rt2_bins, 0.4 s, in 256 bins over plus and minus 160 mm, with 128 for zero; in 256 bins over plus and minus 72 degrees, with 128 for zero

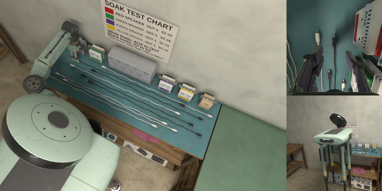R 670 391 71, -1 3 -100, 100 1 -1, 52. Base. Camera 87 -270 1225, 41 13 -90, 44 -90 7

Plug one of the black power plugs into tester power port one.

0 129 131 125 128 128 130 145 128 128 128
